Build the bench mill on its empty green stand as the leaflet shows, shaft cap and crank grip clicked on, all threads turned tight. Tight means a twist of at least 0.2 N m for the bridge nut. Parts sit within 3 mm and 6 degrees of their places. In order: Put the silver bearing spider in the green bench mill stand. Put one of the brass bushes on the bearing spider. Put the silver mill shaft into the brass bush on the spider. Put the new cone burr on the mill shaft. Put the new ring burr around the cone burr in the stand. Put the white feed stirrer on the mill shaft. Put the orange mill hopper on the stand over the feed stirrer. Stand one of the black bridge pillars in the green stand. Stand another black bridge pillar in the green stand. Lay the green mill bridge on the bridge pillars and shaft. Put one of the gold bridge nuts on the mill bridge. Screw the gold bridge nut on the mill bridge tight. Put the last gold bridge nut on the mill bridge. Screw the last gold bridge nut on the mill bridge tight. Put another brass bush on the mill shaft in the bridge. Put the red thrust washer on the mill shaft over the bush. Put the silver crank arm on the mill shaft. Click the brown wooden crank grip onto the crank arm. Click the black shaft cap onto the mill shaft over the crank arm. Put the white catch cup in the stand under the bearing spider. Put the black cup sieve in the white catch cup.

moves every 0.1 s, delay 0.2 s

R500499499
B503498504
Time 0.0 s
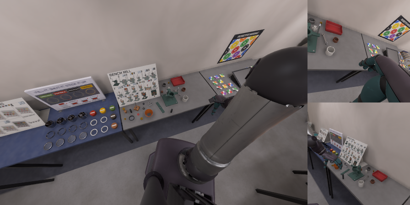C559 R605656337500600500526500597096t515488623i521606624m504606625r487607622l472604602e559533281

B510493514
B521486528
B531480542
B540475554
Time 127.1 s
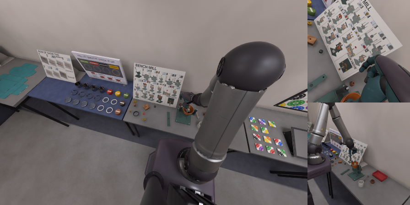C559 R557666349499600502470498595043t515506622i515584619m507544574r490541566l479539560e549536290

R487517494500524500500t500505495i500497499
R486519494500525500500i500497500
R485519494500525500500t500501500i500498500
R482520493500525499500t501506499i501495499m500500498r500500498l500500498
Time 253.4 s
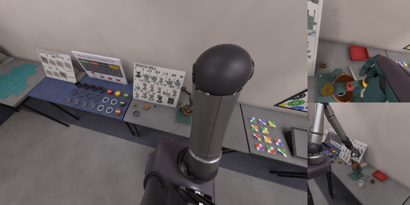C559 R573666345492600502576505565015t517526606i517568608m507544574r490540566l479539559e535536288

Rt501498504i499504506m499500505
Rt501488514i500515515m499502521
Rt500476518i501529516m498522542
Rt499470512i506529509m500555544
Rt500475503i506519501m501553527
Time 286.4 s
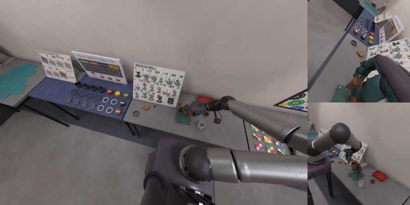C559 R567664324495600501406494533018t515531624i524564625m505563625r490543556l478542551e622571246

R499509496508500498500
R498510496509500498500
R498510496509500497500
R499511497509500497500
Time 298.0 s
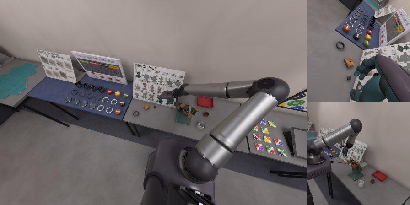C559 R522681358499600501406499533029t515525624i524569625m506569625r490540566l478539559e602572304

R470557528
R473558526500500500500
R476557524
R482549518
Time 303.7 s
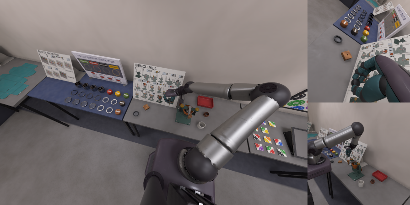C559 R534679362499600501406499534011t516534624i524560625m507560625r490542557l478542551e606577302

R552465475
R555471474
R556480474
R556491474e519506452
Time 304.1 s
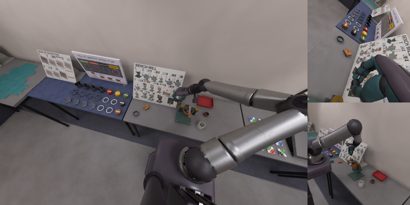C559 R551666355499600501406499534011t516534624i524560625m507560625r490542557l478542551e614570284

R549502477
R537512482
R523514488
R511510494
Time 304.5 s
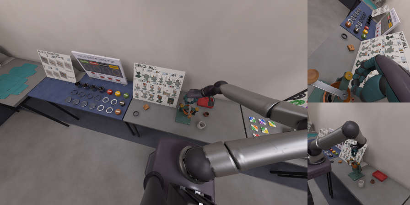C559 R568663347499600501406499534011t516534624i524560625m507560625r490542557l478542551e620571268

hold
hold
hold
hold
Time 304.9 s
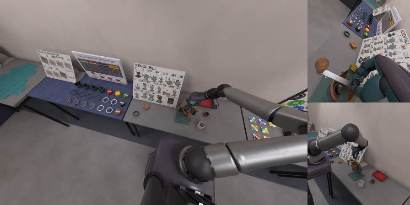C559 R573666345499600501406499534011t516534624i524560625m507560625r490542557l478542551e623574264

hold
R499500499
R498500499
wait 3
R500501499501499500500
R500502499501499501500
R500503499
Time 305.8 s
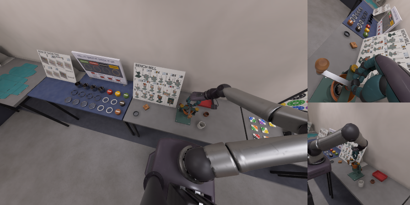C559 R572667345499600501406499534011t516534624i524560625m507560625r490542557l478542551e623574264

R500504499
R500505499
R500505499
R499505499
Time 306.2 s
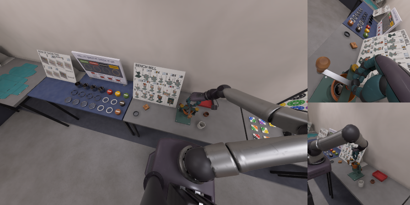C559 R572668345498600501406498533011t516534624i524560625m507560625r490542557l478542551e623575264

R499504499
hold
hold
hold
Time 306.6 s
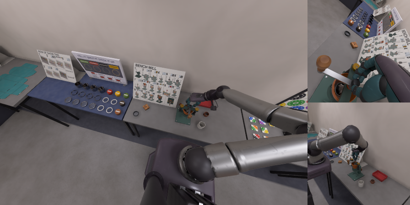C559 R572669345498600501406498533011t516534624i524560625m507560625r490542557l478542551e624576265

R500502499t504529487m499485493r500501499
R500504499
R500507499
R500508499
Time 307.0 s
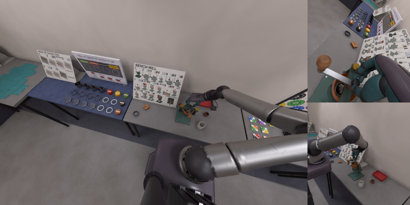C559 R572670345498600501406498533011t516534624i524560625m507560625r490543556l478542551e624576265

R499509499
R500510499
R500510498500500500500
hold
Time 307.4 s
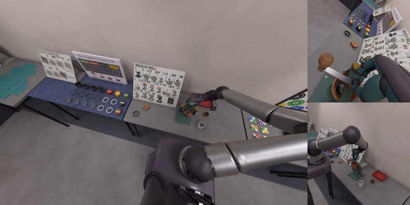C559 R572671346498600502406498533010t516535624i524559625m507559624r490543556l478542551e624577266

R500509498
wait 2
R500506498t502527488i497487495m499488495
R500503498t502525489i497488496m499489496
R500500499499500500500t501524490i497489496m499490496
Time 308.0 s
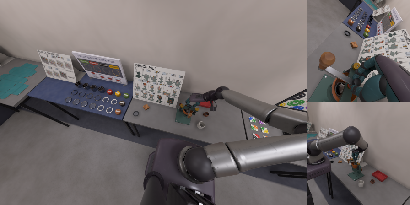C559 R572671346498600502406497533009t517535624i524559625m507558623r490543556l478542551e625578266

R500497499t501523491
R500494499t501522491m499490496
R500492499499500500500t501522492i498489496
Rt501520492m499490496
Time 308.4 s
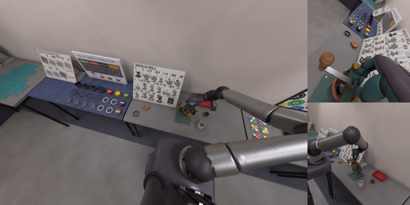C559 R572671345498600502406497533010t516535624i524560625m507559624r490543556l478542551e624577265

Ri498490496
R499496499
hold
hold
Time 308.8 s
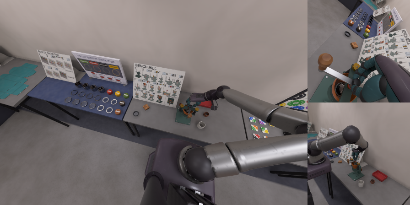C559 R573669345497600501406497533010t516534624i524560625m506559625r490543556l478542551e624576265

R499499499t502519493
R499502499
R499504499t501518494i498490497m500491496
R500506499t501517494
Ri499491497
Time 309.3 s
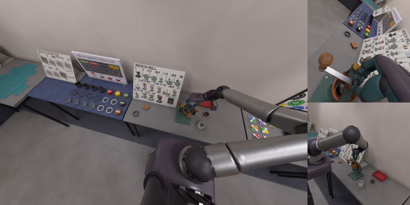C559 R572670345497600501406497533010t516534624i523560625m506559624r490543556l478542551e624576265

R500503499m500492497
hold
hold
hold
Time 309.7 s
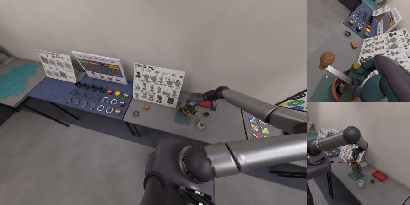C559 R573671345497600501406497533010t516534624i524559625m506558624r490543556l478542551e624577266

R500502498500498500500
R500502498500496500500
R500502499500494500500
R499502499500494500500
R499502498500495500500
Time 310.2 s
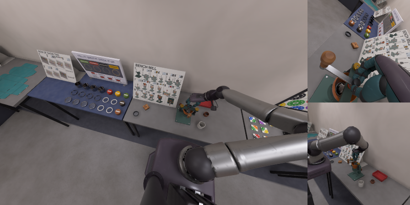C559 R573671345497600501405497531010t516534624i524559625m506558624r490543556l478542551e625578266

hold
Rt499516494m500493497
hold
hold
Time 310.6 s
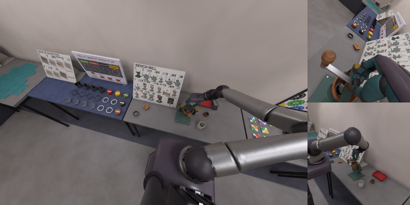C559 R572671345497600501404497527010t517534624i524559625m506558624r490543556l478542551e625579267

Rt500509498i499496499m500496499
Rt501500500i500501500m500500501
Rt500498500i500502500m500502500
Rt500497500i500504500m500505500
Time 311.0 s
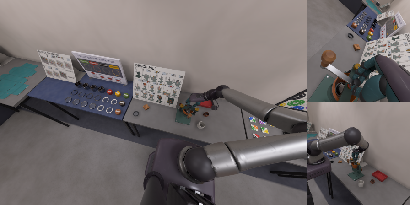C559 R572671345497600501404497527011t516533624i524560625m506558624r490543556l478542551e625579267

Rt499495500i500506500m500507501r500499502l500499501
Rt499495500i500506500m500509502r500497503l501498505
Rt499497500i500503500m501505501r500498506l500499503
R499500499t499499500r500499504l501499505
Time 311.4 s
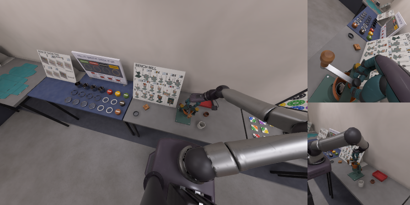C559 R573671345497600501404497527021t516528624i524565625m506564624r490542557l478541552e625579267

R499496499l501499504
R499490499r500500502
R500483499r500500502l500500502
R500478499r500500502
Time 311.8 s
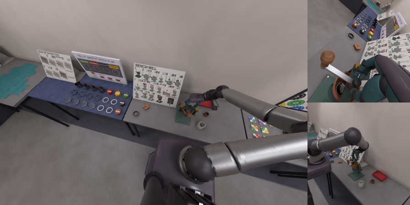C559 R572671345497600501404497526026t515526624i524567625m507568625r490540562l479539558e625579267

R500481499r500500502l500500501
R499487499i499500500r500500502
hold
Rr500500501
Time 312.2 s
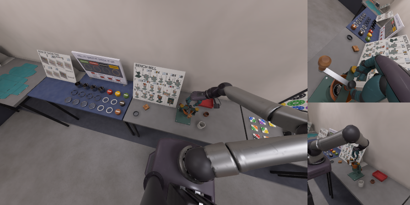C559 R573665345497600501404497526026t515526624i524567625m507568625r490540565l478539559e624576265

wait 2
Re496493504
Re488481509
Re480470513
Re474465516
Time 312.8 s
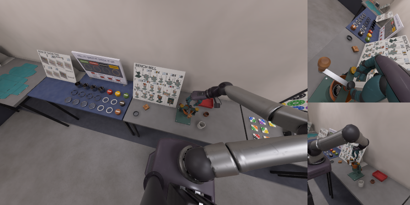C559 R572664345497600501404497526026t515526624i523567625m507568625r490540566l478539559e623575265

Re471465518
Re469467519
Re468469520
Re468472520
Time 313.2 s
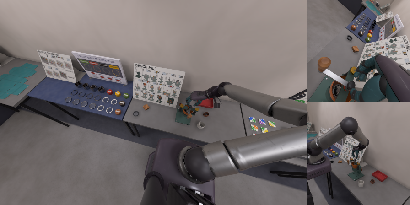C559 R572664345497600501404497526026t515526624i523567625m507568625r490540566l478539559e616564269

Re468475520
Re467477521
Re466480521
Re466482521
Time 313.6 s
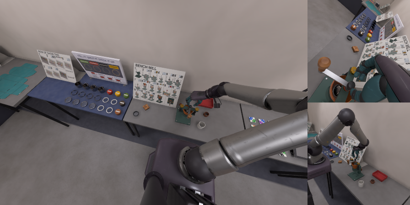C559 R572664345497600501404497526026t515526624i523567625m507568625r490540566l478539559e606555275

Re466484521
Re465486522
Re465489522
R500498499499502500500t500487500i500513500m500512500e470491517
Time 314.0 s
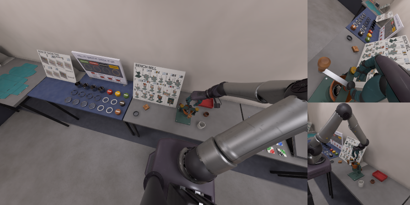C559 R572664345497600501404497526026t515526624i523567625m507568625r490540566l478539559e592547284

R501496499498505500500t500480500i500520500m500520500e480493509
R503494497497510501500e488494500
R506493495496516501500e493493494
R508493492494520502500
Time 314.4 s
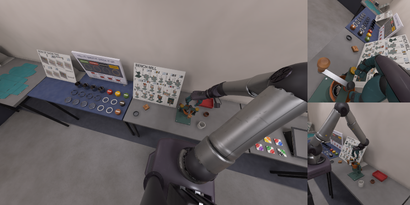C559 R573664345497600500404497528048t515516625i523579625m507579625r490540566l478539559e585545288

R510494490493522503500
R511495488494523503500
R513497486494524504500
R513499483494524504500
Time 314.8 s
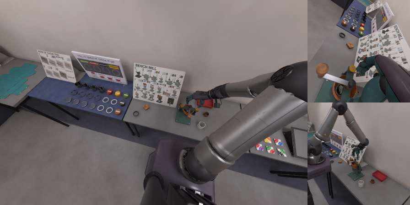C559 R575662343494600495412497547066t515506624i523587625m507587625r490540566l478539559e583542285

R514500482494524505500
R514502481495524505500
R515503480495524505500
R516504479496523505500
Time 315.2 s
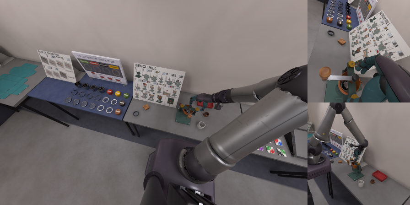C559 R579661338488599490428498569066t515506624i523587625m507587625r490540566l478539559e583540281

R515506478496523506500
R515508477496523507500
R516509477496524507500
R515510477497524507500
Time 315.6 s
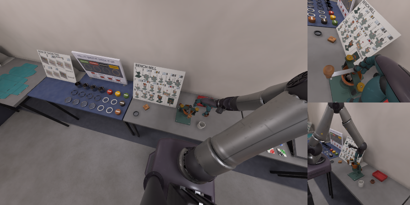C559 R583662332479597490449498586066t515506624i523587625m507587625r490540566l478539559e584539277

R515511476498524507500
R515512476498524507500
R515513476499524507500
R514514477499523507500
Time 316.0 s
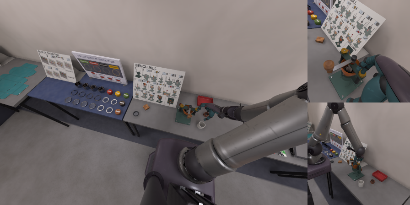C559 R589666324467594494477498597066t515506624i523587625m507587625r490540566l478539559e589541272

R513516477499523507500
R513517478500523507500e519511490
R513518479501524507500e522513489
R512518480501524507500
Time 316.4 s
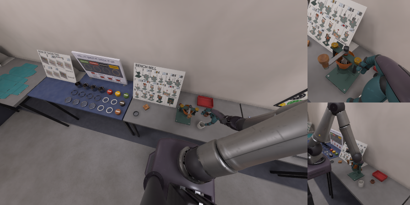C559 R593670318460592502501498600066t515506624i523587625m507587625r490540566l478539559e593542269

R511519481501524507500
R511519482502524507500
R510520483502524506500
R510520485503524506500
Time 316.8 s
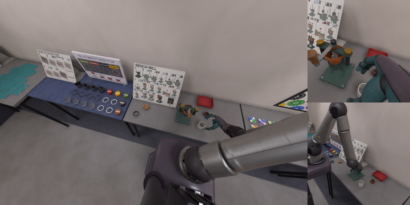C559 R597676312455588514528499596066t515506624i523587625m507587625r490540566l478539559e601547265

R509521486503523506500
R508522488504524506500
R507522490504524506500
R506522492505524505500
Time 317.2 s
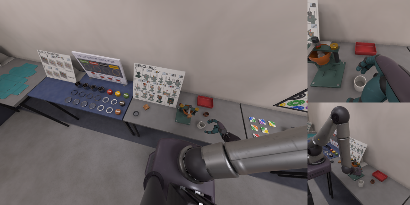C559 R600682308454584530553499585066t515506624i523587625m507587625r490540566l478539559e610554260

R506522494505524505500
R506522496505524505500
R505522498505524504500
R504522500506524504500
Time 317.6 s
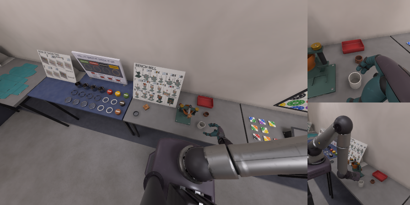C559 R603690306459579546574499567066t515506624i523587625m507587625r490540566l478539559e619565256

R503522502506524503500e523550490
R502522504507524503500e521554498
R502522506507524502500
R501522508507524502500
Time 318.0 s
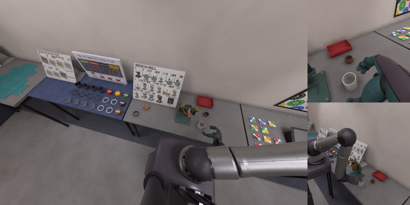C559 R605697306469573561589500545066t515506624i523587625m507587625r490540566l478539559e627579254

R500521511507524502500
R500521512507523501500
R499520514507523501500
R499518513506520500500
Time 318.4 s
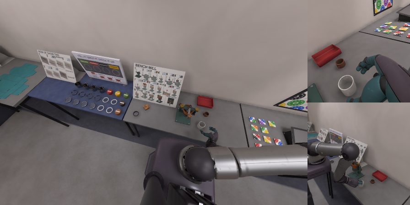C559 R606704310488566574599500516066t515506624i523587625m507587625r490540566l478539559e633603254

R499514511505517500500
R499509507503512500500e499532499
R499505504e499519496
Re500507498
